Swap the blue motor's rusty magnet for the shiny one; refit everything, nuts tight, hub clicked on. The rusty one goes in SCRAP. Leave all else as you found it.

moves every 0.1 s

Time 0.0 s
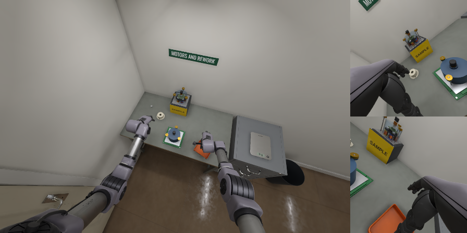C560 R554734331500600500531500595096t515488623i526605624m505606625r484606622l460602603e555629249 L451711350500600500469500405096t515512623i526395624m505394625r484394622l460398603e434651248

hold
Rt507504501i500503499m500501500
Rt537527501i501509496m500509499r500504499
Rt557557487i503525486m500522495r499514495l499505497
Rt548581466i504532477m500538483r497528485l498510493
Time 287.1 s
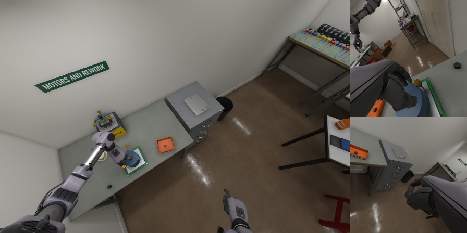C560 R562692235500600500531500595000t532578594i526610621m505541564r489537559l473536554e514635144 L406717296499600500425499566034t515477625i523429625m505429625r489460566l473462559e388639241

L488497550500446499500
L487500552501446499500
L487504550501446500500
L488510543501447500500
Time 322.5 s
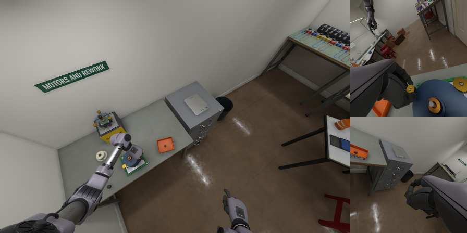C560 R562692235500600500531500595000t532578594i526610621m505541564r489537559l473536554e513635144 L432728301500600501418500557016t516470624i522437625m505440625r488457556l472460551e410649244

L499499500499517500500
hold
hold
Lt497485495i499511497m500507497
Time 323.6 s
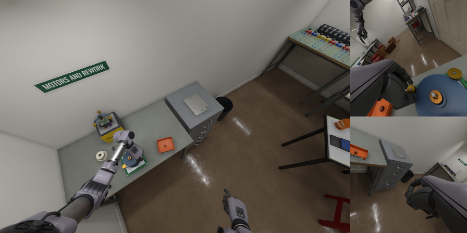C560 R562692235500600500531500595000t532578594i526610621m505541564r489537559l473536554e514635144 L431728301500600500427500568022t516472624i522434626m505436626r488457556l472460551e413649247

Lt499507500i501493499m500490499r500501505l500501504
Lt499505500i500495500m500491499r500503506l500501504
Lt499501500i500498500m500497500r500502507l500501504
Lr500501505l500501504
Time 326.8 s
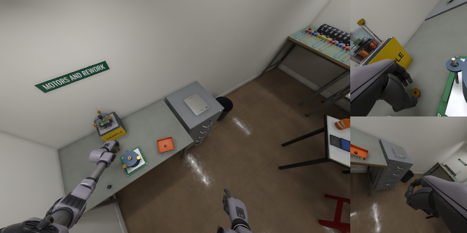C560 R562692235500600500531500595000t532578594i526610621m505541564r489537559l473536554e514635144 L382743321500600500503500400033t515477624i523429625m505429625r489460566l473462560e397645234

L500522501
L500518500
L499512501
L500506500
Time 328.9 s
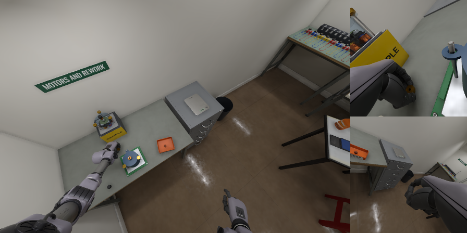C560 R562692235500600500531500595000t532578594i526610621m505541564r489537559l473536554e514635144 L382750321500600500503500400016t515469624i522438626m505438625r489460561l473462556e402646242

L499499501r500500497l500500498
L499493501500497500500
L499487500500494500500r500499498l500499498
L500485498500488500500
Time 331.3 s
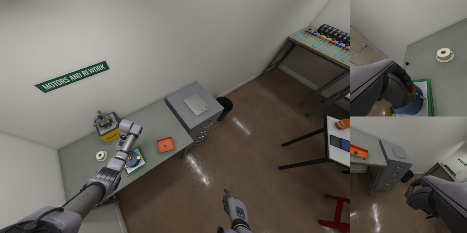C560 R562692235500600500531500595000t532578594i526610621m505541564r489537559l473536554e513635144 L407719314500600500545500589016t515469624i522438626m505438625r488458556l472460551e425647260

hold
hold
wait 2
L500506499
L500512499
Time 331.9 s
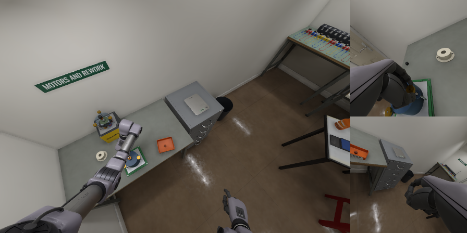C560 R562692235500600500531500595000t532578594i526610621m505541564r489537559l473536554e514635144 L407720314500600500545500589016t515469624i522438626m505438625r488458556l472460551e425646260

L500514499
L500511500
L500509500
L501507500
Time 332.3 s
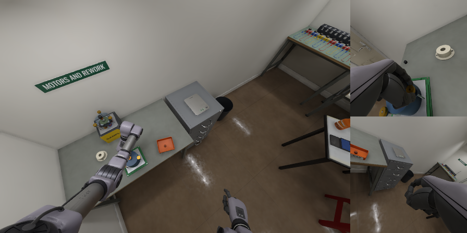C560 R562692235500600500531500595000t532578594i526610621m505541564r489537559l473536554e514635144 L407725313500600499545501589016t515469624i522438626m505438625r488458556l472460551e427646263

L501504500t503480494r500499500l500499500
L500501500501500500500
hold
hold
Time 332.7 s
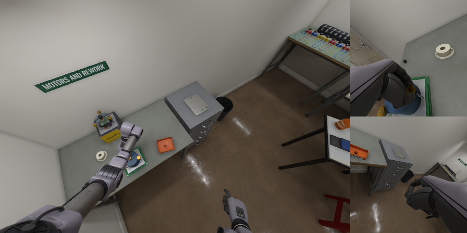C560 R562692234500600500531500595000t532578594i526610621m505541564r489537559l473536554e513635144 L407726313500600500545500589016t515470624i522438626m505439625r488457556l472459551e427646262

L500502501
L500503501t503481494
L500503501t503482494i499511496m500509496
L499502501500501500500
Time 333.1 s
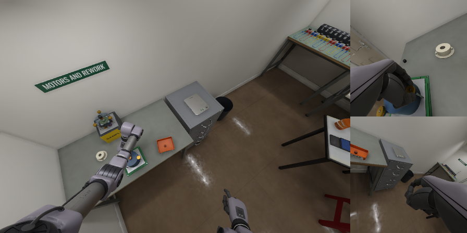C560 R562692234500600500531500595000t532578594i526610621m505541564r489537559l473536554e513635144 L407727313500600500545500589016t515470624i522438625m505438625r488457556l472459551e428645263

L499501501500505500500t502483494
L499500501500511500500t502483495i499510497
L500500501500521500500
L500501502500532500500
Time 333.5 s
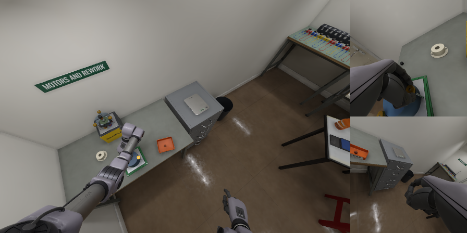C560 R562692235500600500531500595000t532578594i526610621m505541564r489537559l473536554e514635144 L407727313500600500559500581016t515470624i522438625m505439625r488457556l472459551e429647260

L500501502501544500500
L500501501501553500500
L500501501501557500500
L500501501500558500500
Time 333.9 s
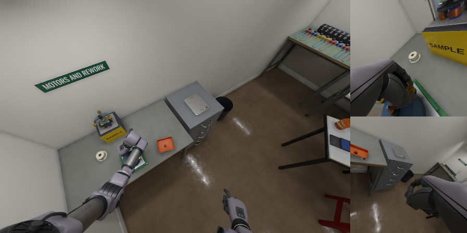C560 R562692234500600500531500595000t532578594i526610621m505541564r489537559l473536554e513635144 L407728313501600500597500524016t515470624i522439625m505439625r488457556l472459551e428652243

L501501501501557500500
L501501500501558500500
L501500500501558500500
L501501500501558500500
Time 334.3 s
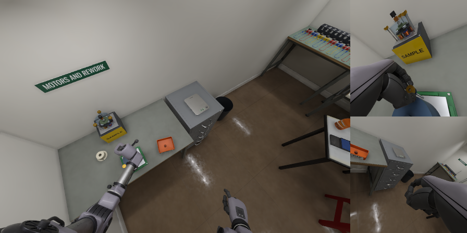C560 R562692235500600500531500595000t532578594i526610621m505541564r489537559l473536554e514635144 L407728313500600499585499447016t515470624i522439625m505439625r488457556l472459551e420653223

L500501500501558500500t502483495m500507497
L500501499501558500500
L500500499500554499500
L500500499500550499500
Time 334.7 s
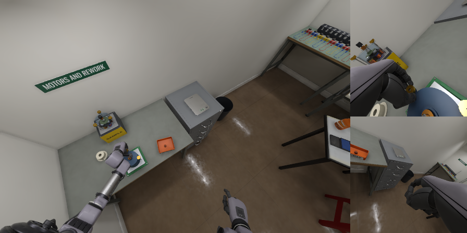C560 R562692235500600500531500595000t532578594i526610621m505541564r489537559l473536554e514635144 L408728313499600499521499402016t516470624i522439625m505439625r488457556l472459551e405648215

L500501499500546499500
L499501499500543500500
L499501499500543500500
L499501499500544499500
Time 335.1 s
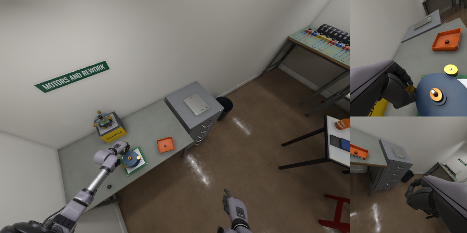C560 R562692235500600500531500595000t532578594i526610621m505541564r489537559l473536554e514635144 L408728313499600500467499406016t516470624i522439625m505439625r488457556l472459551e392642220

L499501499499545499500
L499501499499547500500
L499500499500553499500
L498500499500556499500
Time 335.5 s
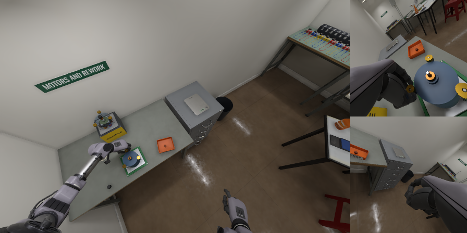C560 R562692235500600500531500595000t532578594i526610621m505541564r489537559l473536554e514635144 L408728313499600500412499453016t516470624i522438625m505439625r488457556l472459551e386638234

L498500500499559499500t500483495
L498501500499559500500
L498501500499559500500
L498500501499558500500
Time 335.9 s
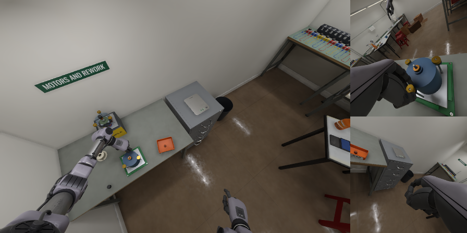C560 R562692235500600500531500595000t532578594i526610621m505541564r489537559l473536554e513635144 L407728313500600502405500532016t516469624i522437626m505438625r488457556l472459551e397640255

L499500501499558501500
L499500501499554501500
L499500501499543501500t500485495i499512496
L499500501499530501500
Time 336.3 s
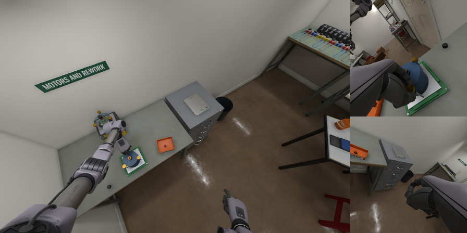C560 R562692235500600500531500595000t532578594i526610621m505541564r489537559l473536554e513635144 L407728313501600501451500587016t515469624i522437626m505438625r488457556l472459551e414639270

L499500500499516501500
hold
L500500501500501501500
hold
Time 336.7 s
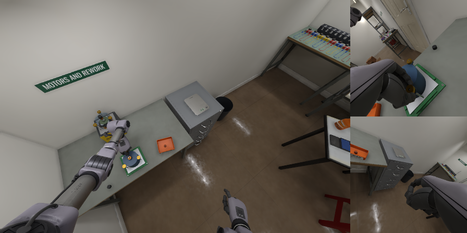C560 R562692234500600500531500595000t532578594i526610621m505541564r489537559l473536554e513635144 L407728313501600500463500593016t515469624i522438626m505438625r488457556l472459551e417639272

hold
L499500500500495500500t501491497i500507498m500505498
L499500500500489500500t500498500i500501500m500501500
L499500500500479500500t500501500i500499500m500499500
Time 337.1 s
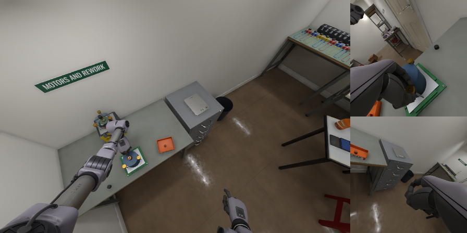C560 R562692234500600500531500595000t532578594i526610621m505541564r489537559l473536554e514635144 L407728313500600500457500590018t514470624i522437626m505437625r488457556l472459551e416639271

L500501500500469500500
L500501500500456500500i500499500m500499500
L500501500500447500500t501501500
L500500499500444500500t501504500i500497500m500496500
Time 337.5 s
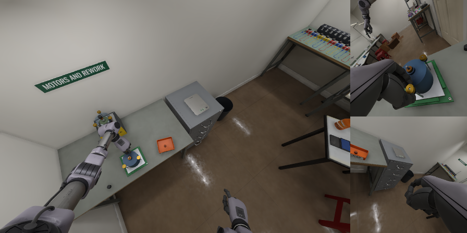C560 R562692235500600500531500595000t532578594i526610621m505541564r489537559l473536554e514635144 L407728313499600500421499561021t514471624i522435626m505435626r488457556l472459551e404640262

L500499499501443499500t500506500i501494499m500494499r500502504l500502503
L501499499501442499500t500504500i501493499r500503506l500501504
L501500499501442499500i500497500m500498500r500502507l500501504
L502500499501444499500r500501506l500501504
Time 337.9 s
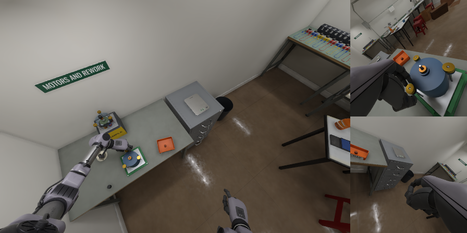C560 R562692235500600500531500595000t532578594i526610621m505541564r489537559l473536554e514635144 L407728313498600499403498476032t515476624i523428625m505429625r489460562l473461555e388639241

L501500499501445499500i500502500r500500504l500501504
L501500499501449499500l500501503
L502500500501454499500
L502500501501456500500
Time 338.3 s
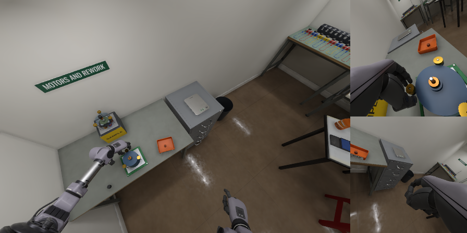C560 R562692235500600500531500595000t532578594i526610621m505541564r489537559l473536554e514635144 L407728313500600498443499418031t515476624i523430625m505430625r489460565l473462559e388640224

L502499501502455500500
L502500500502456501500
L501500500501454501500
L501500501500452501500
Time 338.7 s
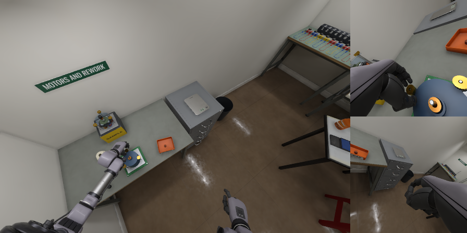C560 R562692234500600500531500595000t532578594i526610621m505541564r489537559l473536554e513635144 L407728313500600499503499400031t515476624i523430625m505430625r489460566l473462559e401646215

L501500501501450501500
L500500501501445501500
L500500501501443501500
L500500502500442501500
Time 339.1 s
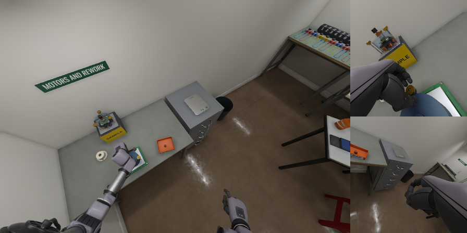C560 R562692234500600500531500595000t532578594i526610621m505541564r489537559l473536554e513635144 L407728313501600500569499428031t515476624i523430625m505430625r489460566l473462559e415652219

L500500501500442501500
L499499500500443501500
L499499500499444501500
L499500500499442500500
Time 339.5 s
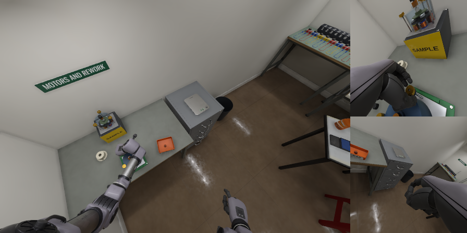C560 R562692234500600500531500595000t532578594i526610621m505541564r489537559l473536554e513635144 L407728314501600501600499501031t515476624i523430625m505430625r489460566l473462559e427653236

L500499500499443500500
L499499499499443501500
L499499500498448501500
L500499500498457500500
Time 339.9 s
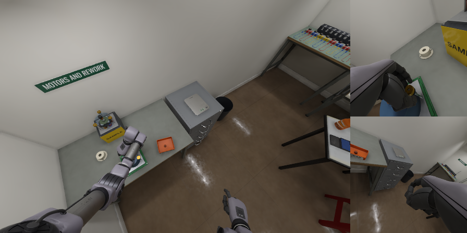C560 R562692235500600500531500595000t532578594i526610621m505541564r489537559l473536554e513635144 L407728314500600501571499571031t515476624i523430625m505430625r489460566l473462559e429648256

L500499499499471500500
L500499498499487500500
hold
hold
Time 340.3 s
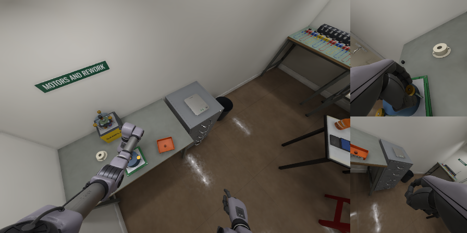C560 R562692235500600500531500595000t532578594i526610621m505541564r489537559l473536554e514635144 L407728313500600500550500586031t515476624i523430625m505430625r489460566l473462559e428646262

hold
Lt500497500i500503500m500503500
Lt500495500i500504500m500505500
L500500500500501500500i500504500m500505500
L500500500500503500500t500496500i500505500m500505500
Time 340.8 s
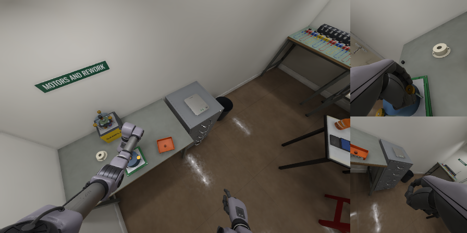C560 R562692235500600500531500595000t532578594i526610621m505541564r489537559l473536554e514635144 L407728313500600500551500586023t515472624i522434625m505434625r489460566l473462559e428646262

L500501500500506500500t500496500i500505500m500505500
L500501500500511500500t500501500i500505500m500501500
L500500500500522500500t501498499i500501499m500502499
L501500500500533500500t501491498i500503499m500505498r500500499l500500499
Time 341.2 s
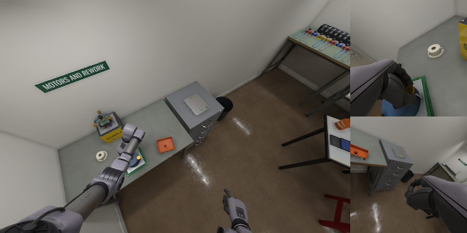C560 R562692235500600500531500595000t532578594i526610621m505541564r489537559l473536554e514635144 L407728313500600500565500576020t515472624i522438625m505436626r489460566l473462559e429648259

L501501500500544500500t501484495i500505498m500508497r500500497l500500497
L501501501501551500500t501484495i499507498m500509496
L500500500501555500500t500484495i499508498r500500497l500500498
L500500500501556500500r500500497l500500498
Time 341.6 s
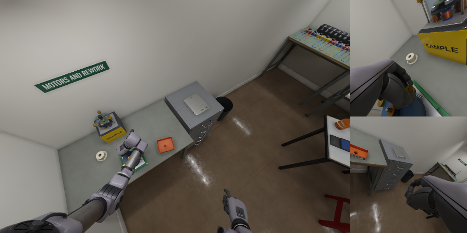C560 R562692235500600500531500595000t532578594i526610621m505541564r489537559l473536554e513635144 L407728314500600500596500527016t516469624i522438625m505437625r489460563l473462556e428653241

L500500500500555500500i500507498m500509497l500500498
L500500499500557500500r500500497l500500498
L500500499501556500500
L499500499501555499500r500499497l500499498
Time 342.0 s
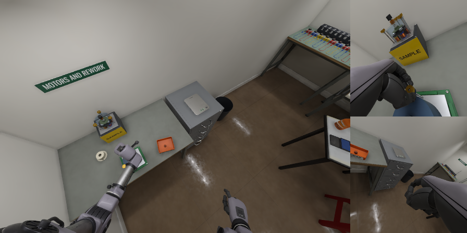C560 R562692235500600500531500595000t532578594i526610621m505541564r489537559l473536554e514635144 L408728314500600499581500441016t515469624i522439625m505437625r489460559l473462554e419653222

L499500499501556499500
L499500499501556499500
L498500499501553499500t500484495r500499499l500499499
L498500500500547499500
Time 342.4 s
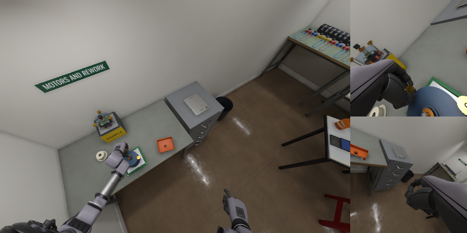C560 R562692235500600500531500595000t532578594i526610621m505541564r489537559l473536554e514635144 L408728313499600500517500401016t515469624i522439625m505437625r488459557l473461552e404648215

L498500500500545499500
L498500500500544500500
L498500500500544500500
L497500500499545499500
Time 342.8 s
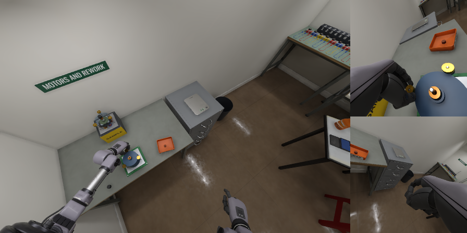C560 R562692234500600500531500595000t532578594i526610621m505541564r489537559l473536554e514635144 L408728313498600501455500411016t516469624i522439625m505437625r488458556l472460552e391642220

L497500501498546499500
L498500501499549499500
L498500501499552499500
L498499502499555499500
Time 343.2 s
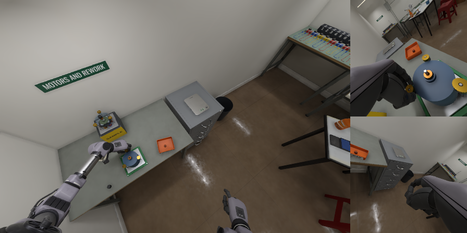C560 R562692234500600500531500595000t532578594i526610621m505541564r489537559l473536554e514635144 L407728312498600501408499460016t516469624i522438625m505437625r488458556l472460552e386638236

L498499502499556499500
L498499502499556499500t498485495r500499499l500499499
L499499502498556500500
L499499502498557500500
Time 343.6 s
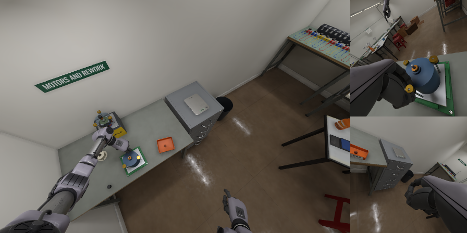C560 R562692234500600500531500595000t532578594i526610621m505541564r489537559l473536554e513635144 L407728312500600502407499537016t515469624i522438625m505436626r488457555l472460551e398640256

L500499503498557500500
L500499502499550501500
L501499502499540501500
L501499501499526501500
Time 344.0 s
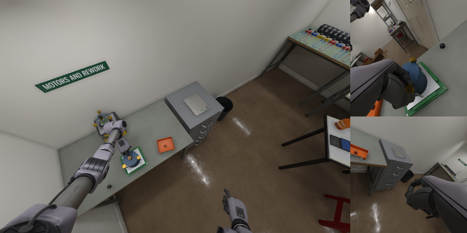C560 R562692234500600500531500595000t532578594i526610621m505541564r489537559l473536554e513635144 L407728313501600501454499589016t514469624i522438625m505436626r488457555l472460551e415639270

L501499501499512501500
L501499501t501486496m500511496
hold
L501499501500499500500
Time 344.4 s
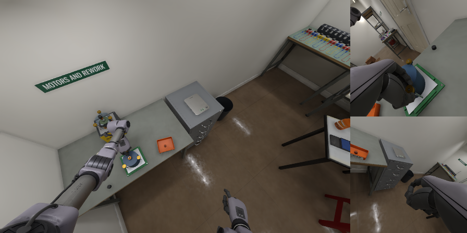C560 R562692234500600500531500595000t532578594i526610621m505541564r489537559l473536554e514635144 L407728313500600500464500593017t514469624i522438625m505436626r488457555l472460551e417639272

hold
hold
L501499501500495500500t501492498i500503499m500505498
L501500501500489500500t500499500i500499500m500501500
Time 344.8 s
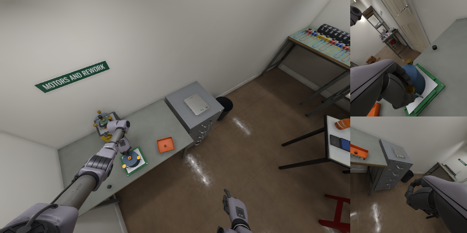C560 R562692234500600500531500595000t532578594i526610621m505541564r489537559l473536554e514635144 L407728313500600500461500592017t514469624i522438625m505437626r488457555l472460551e417639271

L501500501500479500500t500501500m500499500
L501500501500469500500
L500500500501457500500t500501500i500500499m500499500
L500500500501448500500t500501500m500499500
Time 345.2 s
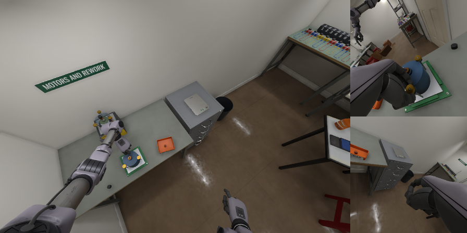C560 R562692235500600500531500595000t532578594i526610621m505541564r489537559l473536554e514635144 L407728313499600500427499568021t514471624i522435625m505435626r488457555l472460551e408640266

L500499499500444499500t500505500i500496500m500495500r500500501
L500499499500444499500t501505500i501494500r500502505l500501504
L500500499501444499500r500503506
L500501499501444499500i500498500r500502507l500501504
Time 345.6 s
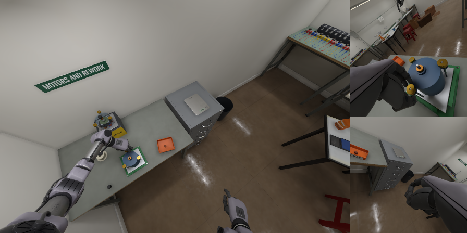C560 R562692235500600500531500595000t532578594i526610621m505541564r489537559l473536554e514635144 L407728313499600499400499495031t514476624i523430625m505430626r489459560l472460554e391639246

L500501499501444499500m500500499r500501505l500501504
L501501499501446500500r500500504l500501504
L501500499501450500500i500501500l500501503
L501500500502454500500l500501502
